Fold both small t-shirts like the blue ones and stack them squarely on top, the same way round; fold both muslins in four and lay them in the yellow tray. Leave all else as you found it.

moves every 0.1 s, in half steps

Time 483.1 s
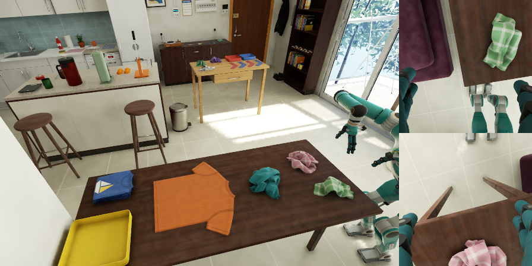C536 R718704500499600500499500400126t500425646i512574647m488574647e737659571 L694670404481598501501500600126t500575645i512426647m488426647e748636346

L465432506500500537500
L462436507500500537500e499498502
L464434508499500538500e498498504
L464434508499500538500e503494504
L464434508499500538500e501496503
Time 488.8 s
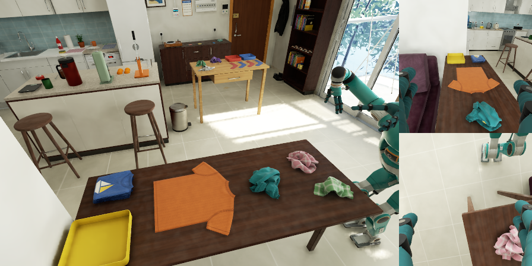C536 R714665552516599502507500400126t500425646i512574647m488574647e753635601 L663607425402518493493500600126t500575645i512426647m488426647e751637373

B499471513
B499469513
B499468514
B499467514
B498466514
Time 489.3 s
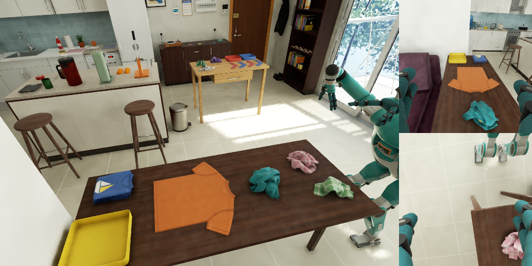C536 R710665564516599502512500401126t500425646i512574647m488574647e746635614 L666607434402518489488501599126t500575645i512426647m488426647e756637387

B498465515
B499464515
B499463516
B499462516
B499462516
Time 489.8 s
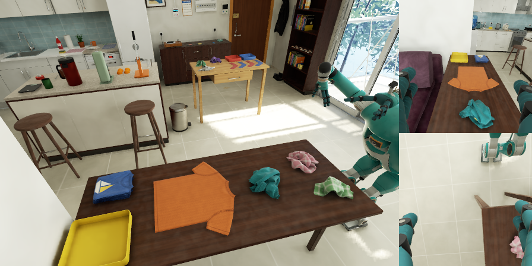C536 R704665577516599503518500402126t500425646i512574647m488574647e738635629 L668607445403518483483500598126t500575645i512426647m488426647e761637403

B499461516
B499461517
B499460517
B498460517
B498459517
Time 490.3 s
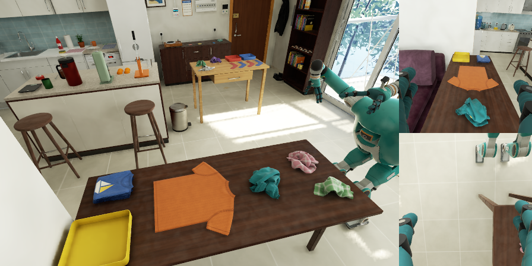C536 R698665591516599504524500403126t500425646i512574647m488574647e728635645 L670607456404518477477500597126t500575645i512426647m488426647e765637421

B499459518
B499459518
B499459517
B499458517
B499458518
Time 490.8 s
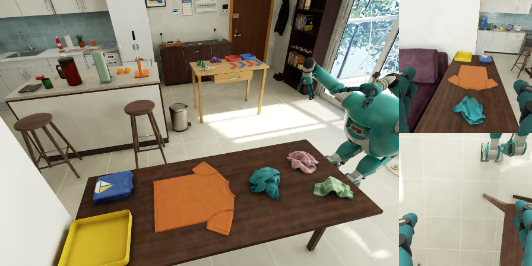C536 R690665605516599505530500405126t500425646i512574647m488574647e716635661 L671607469406518471470500595126t500575645i512426647m488426647e768637439

B498459518
B498459517
B499459517
B499459517
B499460517
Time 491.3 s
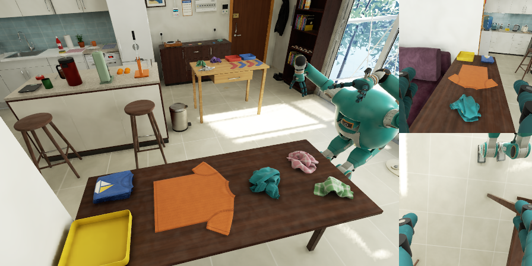C536 R681665619515599506537500407126t500425646i512574647m488574647e704635676 L671607482408518464464500593126t500575645i512426647m488426647e770637459

B499461517
B499461517
B499462516
B499462516
B498463516
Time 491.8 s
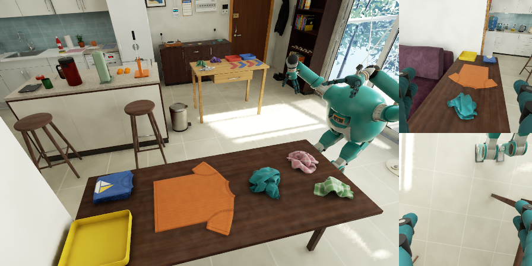C536 R672665631515599507542500409126t500425646i512574647m488574647e691635690 L670607493411518459458501591126t500575645i512426647m488426647e771637476

B498464515
B499465515
B499466515
B499467514
B499467513
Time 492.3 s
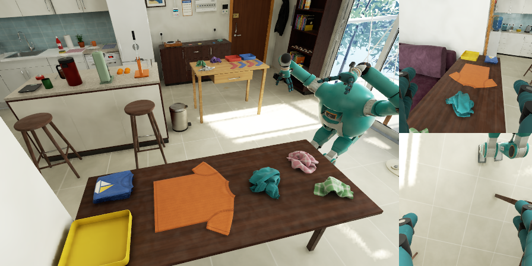C536 R663665641514599508547500412126t500425646i512574647m488574647e679635701 L669607504413518454453501588126t500575645i512426647m488426647e771637493

B499469513
B499470513
B499472512
B499473511
B499474511
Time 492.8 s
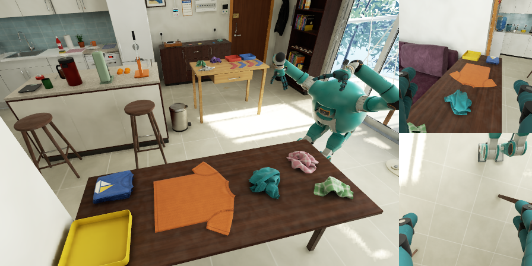C536 R655665649514599509551500414126t500425646i512574647m488574647e668635710 L668607513415518450449501586126t500575645i512426647m488426647e770637506

B499475511
B499477510
B499479509
B499480508
B499482508
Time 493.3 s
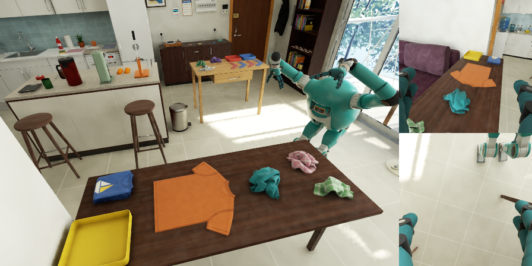C536 R649665656514599509555500416126t500425646i512574647m488574647e660635717 L666607519417518447446500584126t500575645i512426647m488426647e768637517

B499483507
B500485506
B500486506
B500488505
B499490504
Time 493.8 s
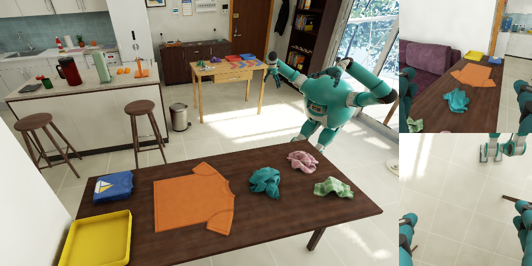C536 R645665660514599510557500418126t500425646i512574647m488574647e654635721 L665607524419518445444501583126t500575645i512426647m488426647e767637524

B499492503
B500494503
B500495502
hold
hold
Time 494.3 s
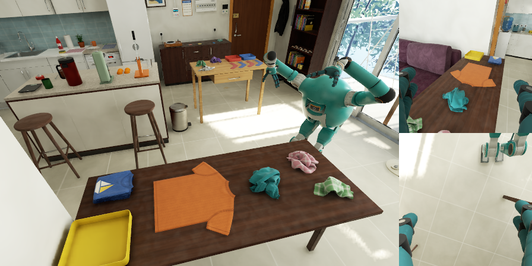C536 R643665661514599510557500418126t500425646i512574647m488574647e652635723 L664607526419518444443501582126t500575645i512426647m488426647e767637526

hold
hold
hold
hold
hold
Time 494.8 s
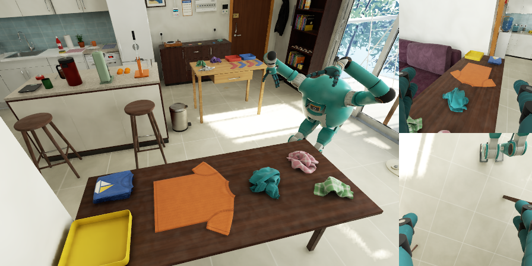C536 R643665661513599510557500418126t500425646i512574647m488574647e652635723 L665607526419518444443501582126t500575645i512426647m488426647e767637526

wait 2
B501499501
B502498501
B502496502
B503495503
B504494504
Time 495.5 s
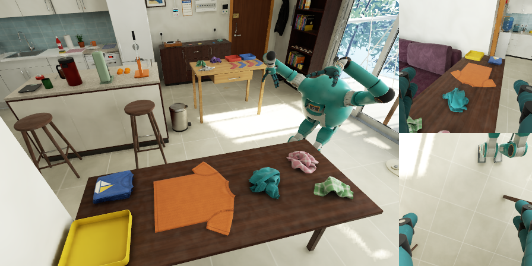C536 R642665661513599510558500418126t500425646i512574647m488574647e650635723 L664607526419518444443500582126t500575645i512426647m488426647e766637527

B505493505
B506491505
B507490506
B508489507
B509488508
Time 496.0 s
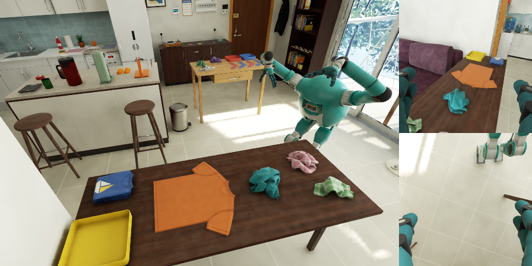C536 R636665660513599510559500420126t500425646i512574647m488574647e643635722 L661607526420518442441501581126t500575645i512426647m488426647e763637529

B510486508
B511485509
B511484510
B512483511
B513482511
